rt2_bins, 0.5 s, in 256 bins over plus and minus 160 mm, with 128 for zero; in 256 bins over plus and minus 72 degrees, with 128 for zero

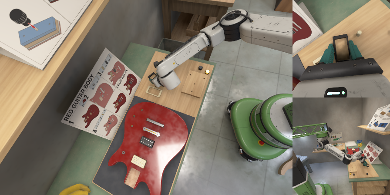R 856 -284 882, 37 -54 -75, -82 -57 0, 49. Base. Camera 804 160 1678, 13 -37 -92, -98 8 -18

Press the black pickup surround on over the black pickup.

0 133 154 193 128 128 132 150 128 128 128
